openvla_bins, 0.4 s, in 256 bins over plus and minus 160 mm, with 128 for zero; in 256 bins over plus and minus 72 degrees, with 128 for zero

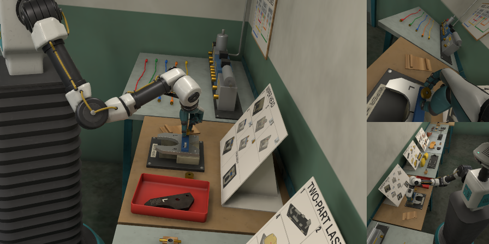R 10 31 1547, -8 91 41, 24 -38 89, 34, tips 15 22 125, 23 71 126, 6 71 126, -10 41 66, -21 40 59. Base. Camera 764, 9 -90 -42

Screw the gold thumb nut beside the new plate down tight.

129 128 129 131 94 111 55 128 128 128 128 128 128 128 129 128 128 128 129 128 128 129 128 128 128
